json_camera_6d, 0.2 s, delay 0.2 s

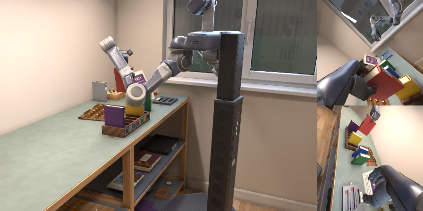R 116 -262 2098, -14 93 35, -86 6 -51, 42, tips 15 18 124, 21 75 125, 4 75 125, -12 76 122, -28 78 109. L -195 -194 1671, 1 80 60, -32 57 -76, 15, tips 15 -25 124, 15 -66 125, 6 -45 62, -10 -43 56, -22 -41 51. Base. Camera 590, 2 -96 -28
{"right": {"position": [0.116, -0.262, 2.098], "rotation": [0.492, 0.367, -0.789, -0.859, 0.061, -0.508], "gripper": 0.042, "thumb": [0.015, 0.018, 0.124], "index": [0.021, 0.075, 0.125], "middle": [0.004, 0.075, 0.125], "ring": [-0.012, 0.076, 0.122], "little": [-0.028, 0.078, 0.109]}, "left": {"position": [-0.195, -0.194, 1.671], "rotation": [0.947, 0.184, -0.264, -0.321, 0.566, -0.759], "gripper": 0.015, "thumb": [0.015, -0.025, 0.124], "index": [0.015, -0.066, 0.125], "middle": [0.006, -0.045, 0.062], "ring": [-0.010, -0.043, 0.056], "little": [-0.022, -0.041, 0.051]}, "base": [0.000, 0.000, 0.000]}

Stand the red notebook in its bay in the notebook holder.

{"right": {"position": [0.116, -0.262, 2.098], "rotation": [0.492, 0.367, -0.789, -0.859, 0.061, -0.508], "gripper": 0.042, "thumb": [0.015, 0.018, 0.124], "index": [0.021, 0.075, 0.125], "middle": [0.004, 0.075, 0.125], "ring": [-0.012, 0.076, 0.122], "little": [-0.027, 0.078, 0.110]}, "left": {"position": [-0.187, -0.110, 1.634], "rotation": [0.945, 0.169, -0.280, -0.325, 0.580, -0.747], "gripper": 0.000, "thumb": [0.018, -0.058, 0.111], "index": [0.021, -0.035, 0.112], "middle": [0.006, -0.045, 0.062], "ring": [-0.010, -0.043, 0.055], "little": [-0.021, -0.041, 0.051]}, "base": [0.000, 0.000, 0.000]}
